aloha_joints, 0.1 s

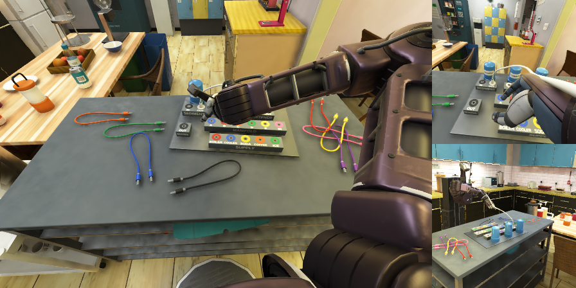R joints 118 51 -120 133 45 -72 145, 502 -133 179, 38 41 -83, 76 -65 3, 16, tips 13 19 104, 13 60 105, 5 37 62, -8 34 55, -18 33 50. Torso joints 652. Base. Head -20 50. Camera 123 -29 509, 61 -22 -77, -34 -94 0
[2.061, 0.886, -2.102, 2.317, 0.785, -1.255, 2.528, 0.20, 0.013, 0.019, 0.104, 0.013, 0.060, 0.105, 0.005, 0.037, 0.062, -0.008, 0.034, 0.055, -0.018, 0.033, 0.050, 0.652, 0.000, 0.000, 0.000, -0.345, 0.870]

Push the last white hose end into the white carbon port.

[2.062, 0.887, -2.102, 2.318, 0.785, -1.254, 2.528, 0.20, 0.013, 0.019, 0.104, 0.012, 0.059, 0.105, 0.005, 0.037, 0.062, -0.008, 0.034, 0.055, -0.018, 0.033, 0.050, 0.652, 0.001, 0.007, -0.011, -0.345, 0.870]
